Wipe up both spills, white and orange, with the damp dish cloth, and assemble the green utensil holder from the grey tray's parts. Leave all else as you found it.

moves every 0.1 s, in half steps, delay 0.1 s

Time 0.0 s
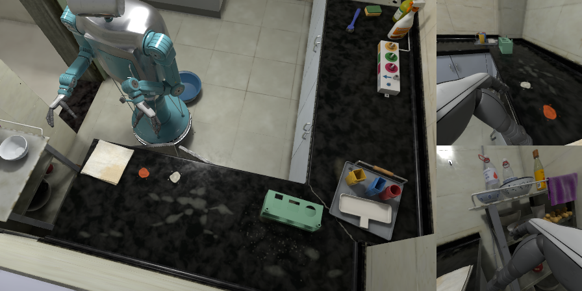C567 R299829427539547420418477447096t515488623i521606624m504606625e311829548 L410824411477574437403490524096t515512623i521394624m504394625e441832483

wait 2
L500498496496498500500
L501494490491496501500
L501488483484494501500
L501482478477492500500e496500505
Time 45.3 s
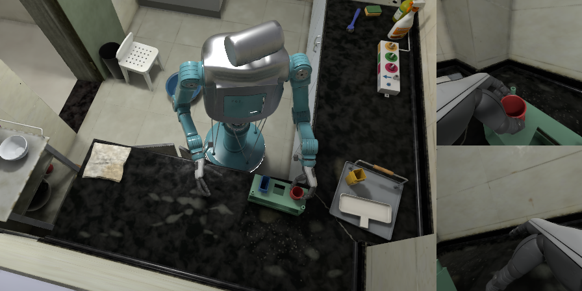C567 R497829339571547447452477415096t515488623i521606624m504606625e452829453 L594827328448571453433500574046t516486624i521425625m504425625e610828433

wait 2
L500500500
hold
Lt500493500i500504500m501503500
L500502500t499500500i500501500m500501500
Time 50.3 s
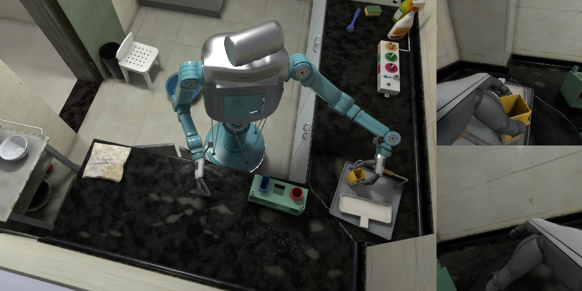C567 R497829339571547447452477415096t515488623i521606624m504606625e452829453 L674836353430570484478500597054t515489625i521421625m504420625e652800432

Lt500496500i500505500m500505500
Lt500496500i500505500m500505500
Lt500501500i500499500m500505500
Lt500496500i500501500m500501500
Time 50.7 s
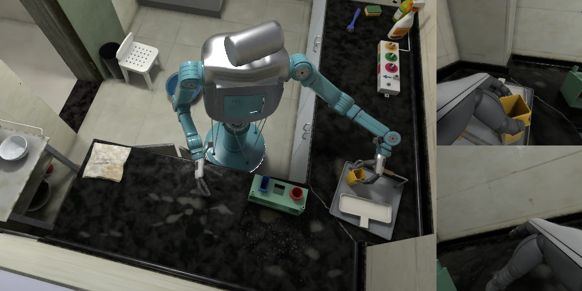C567 R497829339571547447452477415096t515488623i521606624m504606625e452829453 L674836353430570484478500597049t515489625i521424625m504426626e652800432

Lt500491499i500504499m500501499
Lt501485498i500508499m500502499
Lt501487499
L500486500t501487499i499509499m500506499
L500458500
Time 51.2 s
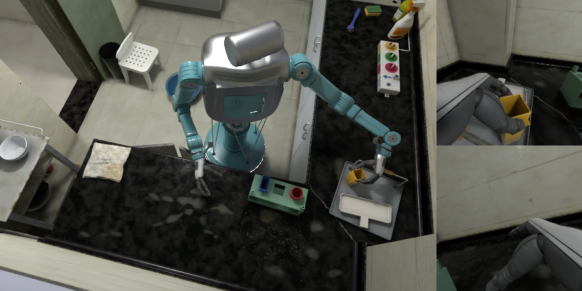C567 R497829339571547447452477415096t515488623i521606624m504606625e452829453 L674836353430570484478500597046t515486624i522424625m504424625e652800432

L501428502
L501404502t501487498
L496392498500502500500
L489388497
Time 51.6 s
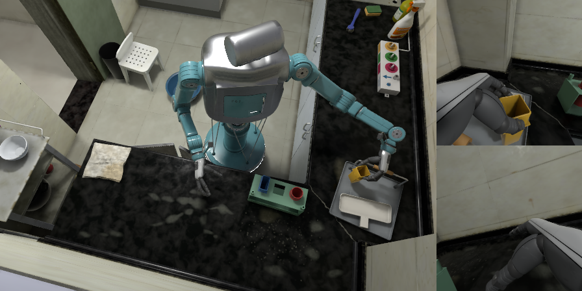C567 R497829339571547447452477415096t515488623i521606624m504606625e452829453 L674820353430570484478500597046t515486625i521425625m504425625e655796435

L470398493500506500500
L443414488501512502500
L418436483499516503500
L403460480498516501500
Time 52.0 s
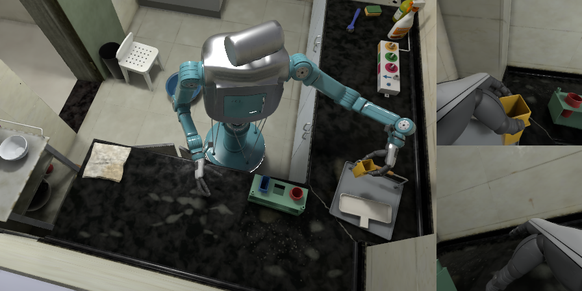C567 R497829339571547447452477415096t515488623i521606624m504606625e452829453 L666800351430570488483500599046t515486624i521425625m504425625e656793434

L395478479498516501500
L391488476501516502500
L391490476501516502500
L391490476498516501500
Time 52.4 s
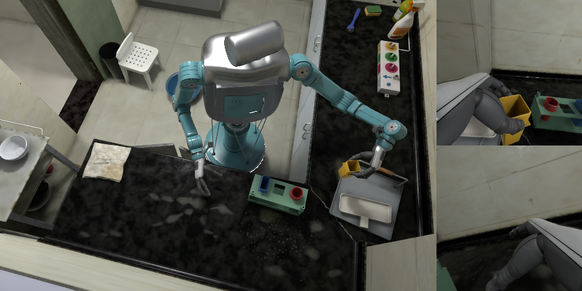C567 R497829339571547447452477415096t515488623i521606624m504606625e452829453 L643795347428570497495500600046t515486624i521425625m504425625e653797430

L389490477498516501500
L389490477500516500500
L391490476500516500500
L392490478498514501500
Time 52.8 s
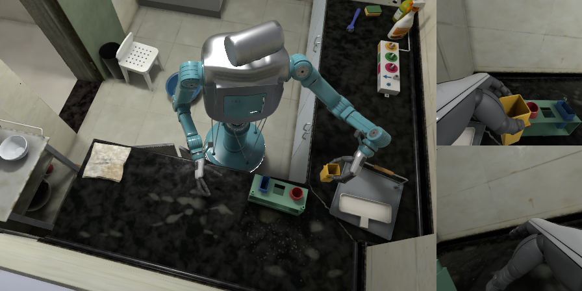C567 R497829339571547447452477415096t515488623i521606624m504606625e452829453 L620793342429570505506500600046t515486624i521425625m504425625e647800423

L392490478499514503500
L389490477501516502500
L389490477500516500500
L389494477500516500500
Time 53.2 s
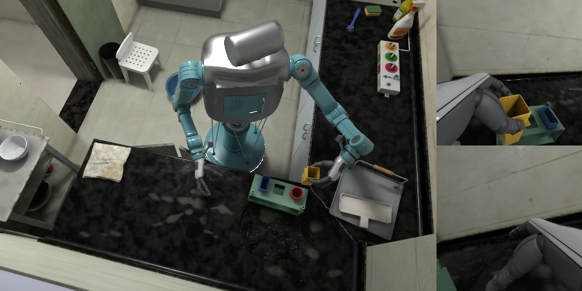C567 R498829339571547447452477415096t515488623i521606624m504606625e452829453 L597791338429570513517500598046t515486624i521425625m504425625e640801412

L397510479498516501500t500487499i500508499
L412534480498514501500
L438552487500512500500
L471560495500508500500
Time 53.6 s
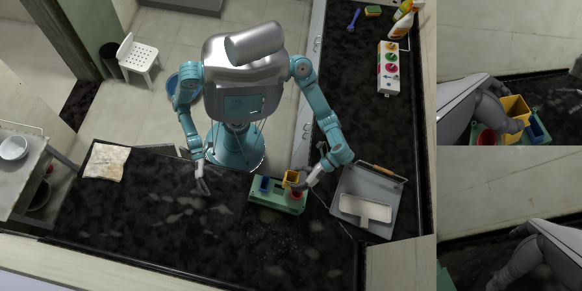C567 R497829339571547447452477415096t515488623i521606624m504606625e452829453 L577795334431570520528500596046t515487625i521425625m504425625e630803406

L494548499
hold
hold
hold
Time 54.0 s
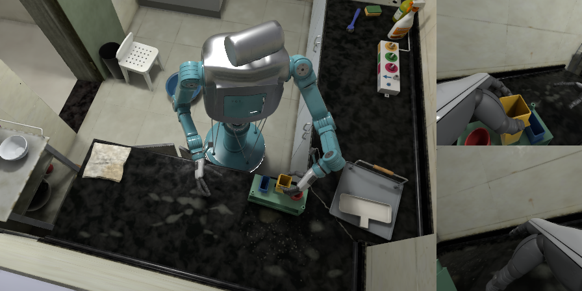C567 R498829339571547447452477415096t515488623i521606624m504606625e452829453 L575803334432570522531500595046t515487625i521425626m504425625e629806408

L500500500
L500502500
L499514498501500502500
L499528498500498504500
L499538498
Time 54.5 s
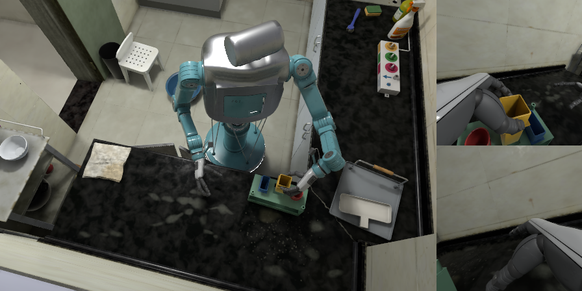C567 R497829339571547447452477415096t515488623i521606624m504606625e452829453 L575805334431569522530500595046t515487625i521425626m504425625e629807409

L500544500
L500554500
L500564500
L500566500
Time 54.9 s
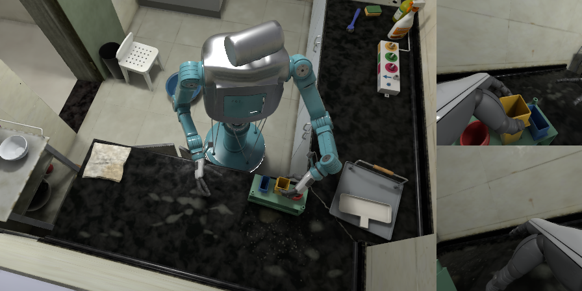C567 R497829339571547447452477415096t515488623i521606624m504606625e452829453 L575815333430568521530501595046t515487625i521425626m504425625e628811412

L500558500
L500546500
L500534500
L500520500
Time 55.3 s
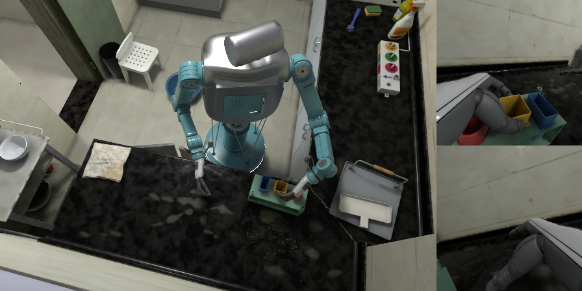C567 R497829339571547447452477415096t515488623i521606624m504606625e452829453 L575826333430568521530501595046t515487625i521425626m504425625e626813415

hold
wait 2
Lt500493499i500504499m500502499
L500502500t501500500i500501500m500501500
Lt500501500i500499500m500499500
